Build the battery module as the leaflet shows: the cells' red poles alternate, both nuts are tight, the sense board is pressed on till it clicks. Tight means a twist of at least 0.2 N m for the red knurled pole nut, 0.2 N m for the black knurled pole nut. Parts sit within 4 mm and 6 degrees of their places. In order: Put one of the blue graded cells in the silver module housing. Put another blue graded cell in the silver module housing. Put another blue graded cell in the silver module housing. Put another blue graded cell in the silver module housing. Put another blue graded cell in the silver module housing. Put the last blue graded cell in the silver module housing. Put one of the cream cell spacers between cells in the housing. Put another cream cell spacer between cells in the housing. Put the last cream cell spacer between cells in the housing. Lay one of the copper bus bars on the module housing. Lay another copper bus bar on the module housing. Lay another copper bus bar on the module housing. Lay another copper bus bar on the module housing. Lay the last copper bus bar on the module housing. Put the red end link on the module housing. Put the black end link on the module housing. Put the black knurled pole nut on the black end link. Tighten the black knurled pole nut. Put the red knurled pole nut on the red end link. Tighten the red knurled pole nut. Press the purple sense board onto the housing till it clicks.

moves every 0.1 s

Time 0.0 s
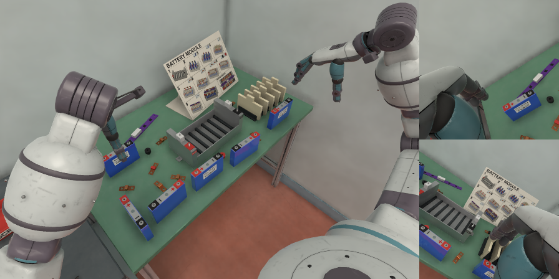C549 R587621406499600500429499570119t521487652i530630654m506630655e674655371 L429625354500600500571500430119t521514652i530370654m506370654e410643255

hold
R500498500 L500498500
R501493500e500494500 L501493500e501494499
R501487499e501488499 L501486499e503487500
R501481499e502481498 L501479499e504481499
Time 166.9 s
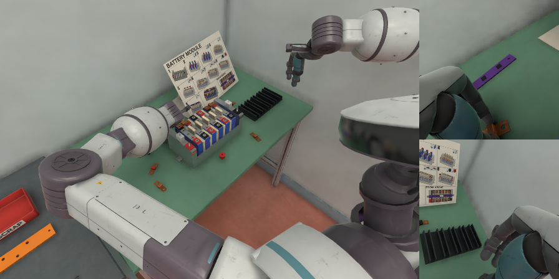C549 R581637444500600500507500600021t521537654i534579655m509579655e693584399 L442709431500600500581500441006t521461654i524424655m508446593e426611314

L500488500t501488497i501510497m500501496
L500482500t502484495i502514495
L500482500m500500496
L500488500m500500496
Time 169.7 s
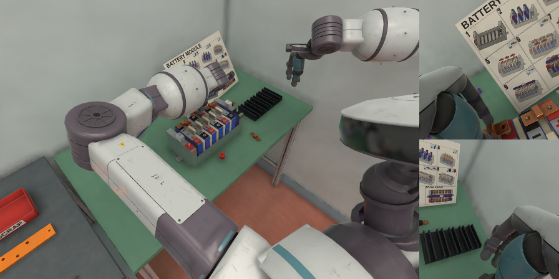C549 R581637444500600500507500600021t521537654i534579655m509579655e693584399 L485675443500600500575500434004t521459653i524424655m509445579e440594332

L500504500
L500508500501499500500
L500510500
L500509500e502502503
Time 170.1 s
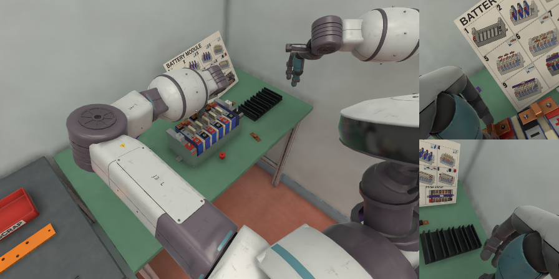C549 R581637444500600500507500600021t521537654i534579655m509579655e693584399 L485678443500600501575501434004t521459653i524424655m509445579e440596332

L500506500
hold
hold
hold
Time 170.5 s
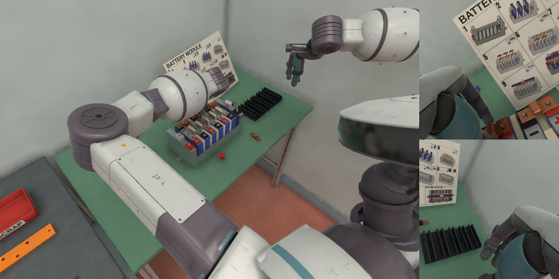C549 R581637444500600500507500600021t521537654i534579655m509579655e693584399 L485679443500600501575501434004t521459653i524425654m509445579e440596332

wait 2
L499500501t502493498i501507498
Lt500501500i500501500
Li500499500
hold
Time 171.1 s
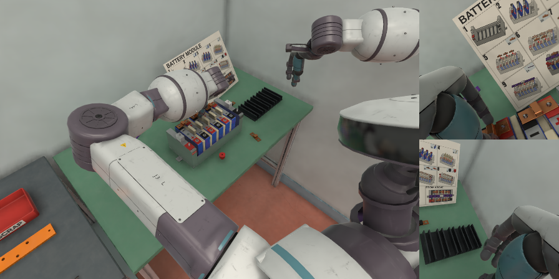C549 R581637444500600500507500600021t521537654i534579655m509579655e693584399 L484679443500600501575501434007t521461653i524423655m509445579e440596332

L500500500t500500499i500499500
Lt500501500i500499500
Lt500502500i500498500
hold
Li500499500m500500501
